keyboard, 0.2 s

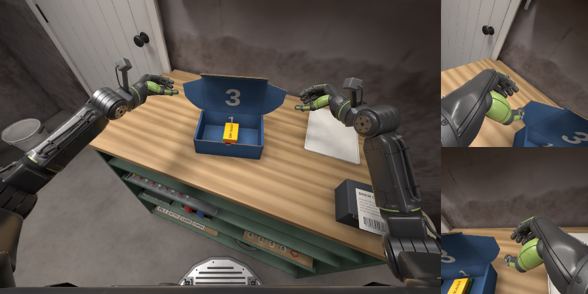R 262 378 485, -65 60 46, 46 -18 87, 35, tips 15 22 124, 21 72 125, 4 72 125, -12 73 122, -27 75 109. L -167 372 553, 80 43 41, 45 1 -89, 36, tips 15 -22 124, 21 -72 125, 4 -72 125, -12 -73 122, -28 -74 109. Base. Head 0 52. Camera 559, 0 79 62, 100 0 0

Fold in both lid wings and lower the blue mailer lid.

R> d2 r7 w19 k1 e3 j11 x1
